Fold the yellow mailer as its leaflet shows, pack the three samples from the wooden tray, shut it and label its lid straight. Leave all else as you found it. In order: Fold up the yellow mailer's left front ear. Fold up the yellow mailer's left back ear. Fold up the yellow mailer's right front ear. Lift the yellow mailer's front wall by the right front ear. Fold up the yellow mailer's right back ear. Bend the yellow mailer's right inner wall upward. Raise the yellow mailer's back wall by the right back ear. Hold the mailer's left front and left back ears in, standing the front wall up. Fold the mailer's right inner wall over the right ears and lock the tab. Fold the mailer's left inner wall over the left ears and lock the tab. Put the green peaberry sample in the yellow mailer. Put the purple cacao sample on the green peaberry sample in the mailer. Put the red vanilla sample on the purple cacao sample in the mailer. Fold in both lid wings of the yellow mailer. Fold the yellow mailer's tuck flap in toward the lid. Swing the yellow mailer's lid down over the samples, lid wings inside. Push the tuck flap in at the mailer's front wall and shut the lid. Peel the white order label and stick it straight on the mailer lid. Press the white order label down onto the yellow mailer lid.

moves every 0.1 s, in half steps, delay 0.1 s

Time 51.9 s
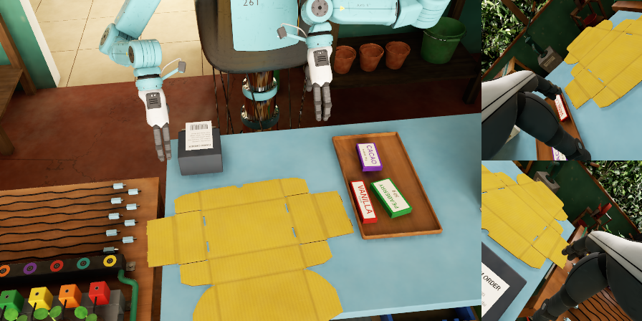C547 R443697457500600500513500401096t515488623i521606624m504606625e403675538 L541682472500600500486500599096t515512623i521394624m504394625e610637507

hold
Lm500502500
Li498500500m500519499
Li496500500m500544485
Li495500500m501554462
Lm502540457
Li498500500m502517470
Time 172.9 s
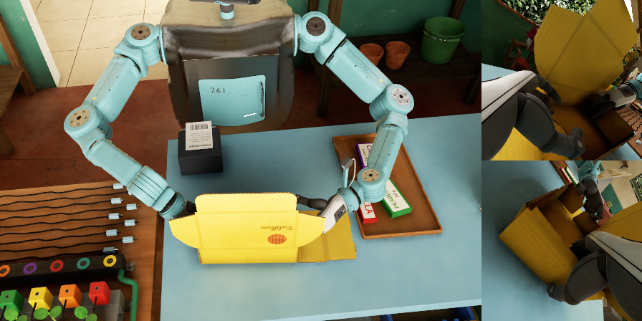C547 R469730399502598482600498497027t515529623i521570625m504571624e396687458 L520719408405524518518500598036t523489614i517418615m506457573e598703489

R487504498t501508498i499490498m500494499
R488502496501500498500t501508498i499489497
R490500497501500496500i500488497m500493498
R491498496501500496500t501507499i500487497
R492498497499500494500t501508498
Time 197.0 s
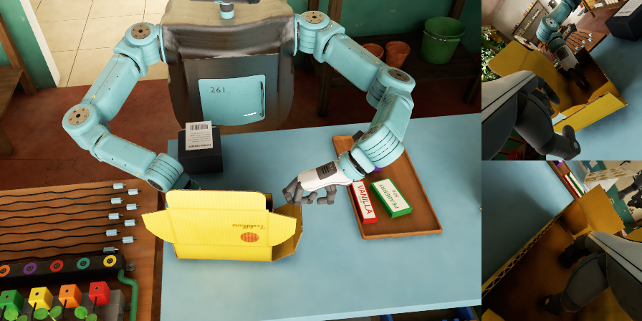C547 R476731410501599485600498494065t515506624i521588625m504584625e395686458 L530701403482598493597519513027t516483607i516425607m506456574e587675469

Rt506517500 L531504490496494509500t499504504i499494504
Ri500486500 L531506490496496509500t500503503
Rt506518500 L533506489495496511500t499505506i499494507
Ri500485500 L531506490495494511500t500505506i500497505
Rt506519499 L531504490496494509500t500504506i500495508
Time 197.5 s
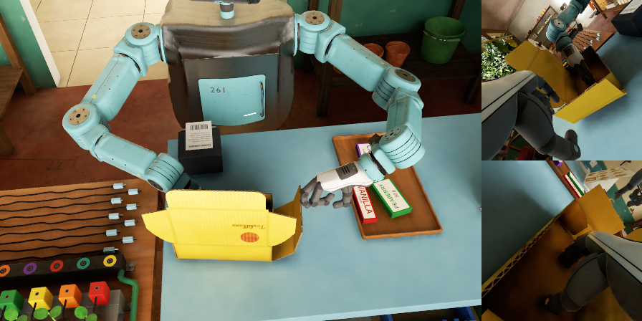C547 R476731410500599485600499494064t515506624i521587625m504584625e395686458 L539701401473595487594528516038t515490614i515417615m506456574e593678474

Rt506520499i499484499 L531504490496496509500t500503506i500499505
Ri499484499 L533504489497496510500t500503505i500496506
L531506490496494509500t500505506i500498505e516504512
L524506490498496506500i500497504
Rt503509500i501492500 Lt501501503i500498502
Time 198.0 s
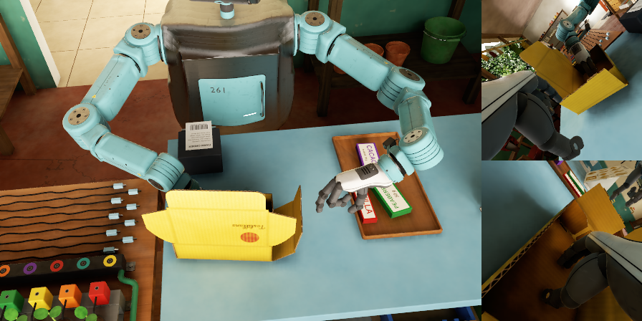C547 R476731409500599485600499493048t518518624i520578625m504584625e395686458 L546701400467593482591536519048t515496623i515411624m506456574e596680477

Rt502505500i501495500 Lt502500501
Rt501501501i501497500 L498504496500500500500t502501501
Rt500499501i501498500 Lt499501500
Rt500496501i502499500
Rt499494501i502501500
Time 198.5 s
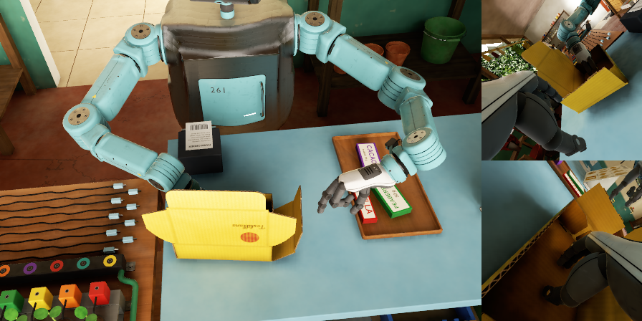C547 R476731409500599485600499493046t519520624i521577625m504584625e395686458 L546701400466592482591537519049t515497624i515409625m506456574e596680477

Rt498492502i502502501
Rt497490502i502504501 L499504494
Rt497488501i502505501
Rt496486501i502506501
Rt496484501i502507501
Rt496483500i502508501
Rt495481500i502510500
Rt495479499i502510500
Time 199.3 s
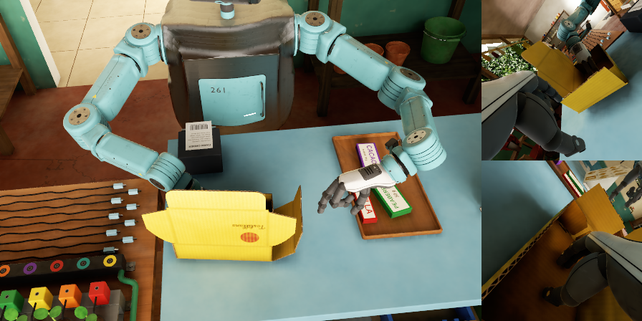C547 R477731410500599485600499493048t518518624i521578625m504585625e396686458 L546701400466592482591537519049t515497624i515409625m506456574e596680477

Rt495478499i502511500
Rt495477499i501511500
Rt497482498 L499504494
Ri501510500 Lt500502500i501497500m500500505
Rt501495499 Lt500507501i503492501m499495524
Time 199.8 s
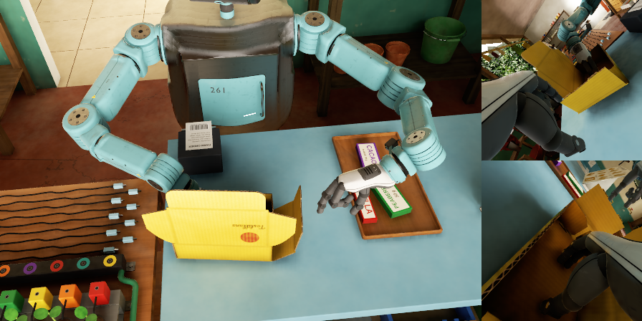C547 R476731410502599485600497493071t511498623i522584625m504584625e394687459 L546701400466592482591537519049t515497624i515409625m506456574e596680477

Rt503499501i500509501 Lt500512500i505489500m498470544
Rt504502501 Lt500512498i505490499m498447542
Rt504504501 Li503494498m499451523
Rt505506501 Lm500466506
Rt506508501 Lm500484500
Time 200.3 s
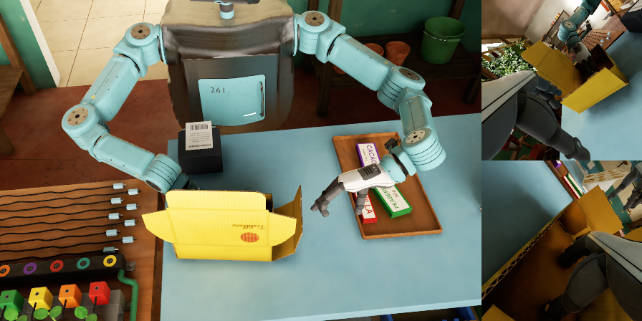C547 R476731410503599485600496494071t511499624i521585626m504584625e394687459 L546701400466592482591537519095t515511623i520397625m504405625e596680477

Rt506509501
Rt507511501
Rt508512501
Rt508514501
Rt508515500
Rt508516500i499506499 L502512494t500498501i501498499m500502500
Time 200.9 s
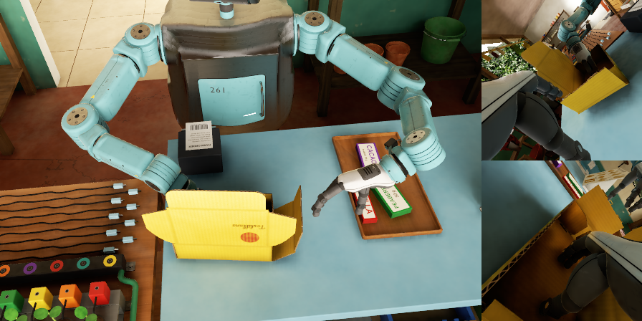C547 R475731410502599485600497494068t513502624i522586626m504584625e394686459 L546701400466592482591537519096t515512623i520399626m504394625e596680477

Rt507516500 L499526494
Rt507515500i500503499 L499536494t500495501m500501500
Ri500501500 L498540496t500492502i500499500m500501501
Rt505513500i501499500 L498540496t500497500i500497499m500503500
Rt504511501i501497501 L498538496t500498500i500500499m500505500
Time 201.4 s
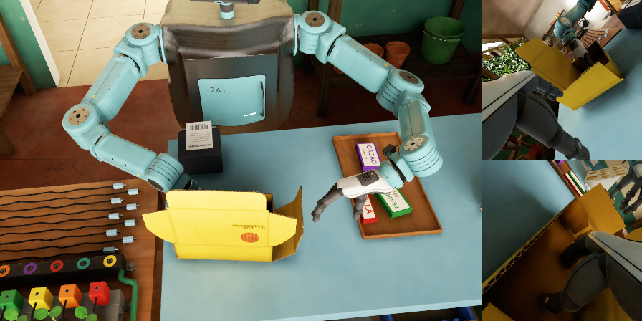C547 R476731409499599485600500493062t517511624i520591625m504584625e395686458 L546708400466592482591537519092t515506625i521400626m504396625e596684478

Rt503508501i501495501 L493536495t500497500m500505500
Ri501495501 L486532495499502502500t500497500i500504500m500505500
Rt502503501i501494501 L473526496496506502500t500496500i500504500m500505500
Rt501501501i501493501 L457518494494510505500t500497500i500504500m500505500
Rt501500501i501493501 L451510492493512507500t500496500i500504500m500505500
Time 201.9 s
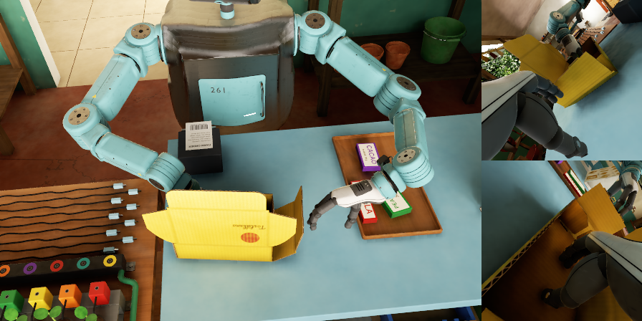C547 R476731409499599485600500493056t518516624i521589625m504585625e396686458 L541715400465592481591538515081t515501625i521404626m504404625e594688477

Rt500499501i501492501 L457504491493512510500i500504500m500504500e481508489
Rt500498501 L464500492493512513500t500496500i500504500m500505500e482506487
Rt499498501i501492500 L467500491492512514500t500496500i500504500
Rt499497501i501492500 L464502492493514513500t500496500i500504500m500505500
Rt499497500 L457502491495514514500t500496500i500504500
